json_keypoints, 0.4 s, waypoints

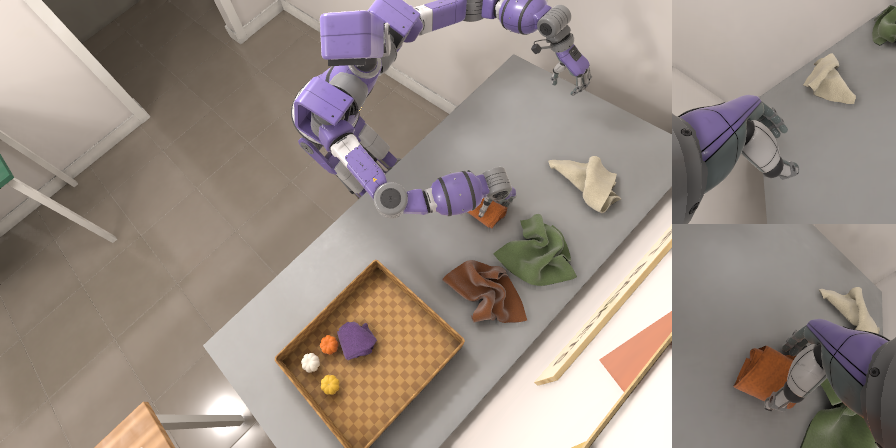R 579 -87 47, -7 -30 -95, 26 92 -31, 80, tips 15 -1 125, 21 94 126, 4 94 125, -12 95 122. L 607 364 152, 0 0 -100, -99 17 0, 52, tips 14 -13 124, 21 -80 125, 4 -80 126, -13 -81 122. Base. Camera 696 -747 1311, -38 26 -89, 82 54 -19
{"right": {"points": [587.2, -51.1, 161.7, 565.5, -132.7, 62.8, 591.6, -40.7, 32.1], "thumb": [15.0, -1.0, 124.6], "index": [21.3, 94.5, 125.7], "middle": [4.1, 94.2, 125.4], "ring": [-12.4, 94.9, 121.8]}, "left": {"points": [606.5, 364.3, 272.1, 571.0, 370.4, 152.1, 642.1, 358.2, 152.1], "thumb": [14.4, -13.2, 124.4], "index": [20.9, -80.1, 125.2], "middle": [4.0, -80.5, 125.6], "ring": [-12.5, -80.5, 121.7]}, "base": [0.0, 0.0, 0.000]}

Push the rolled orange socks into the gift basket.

{"right": {"points": [581.7, -66.2, 162.6, 560.3, -145.9, 58.6, 590.4, -39.7, 32.9], "thumb": [14.9, -7.3, 124.6], "index": [21.4, 100.9, 125.7], "middle": [4.1, 101.4, 125.4], "ring": [-12.4, 101.1, 121.9]}, "left": {"points": [606.6, 364.2, 272.1, 571.1, 370.4, 152.1, 642.2, 358.2, 152.1], "thumb": [14.5, -13.7, 124.4], "index": [20.9, -80.3, 125.2], "middle": [4.0, -79.9, 125.5], "ring": [-12.5, -80.1, 121.7]}, "base": [0.0, -0.1, 0.000]}
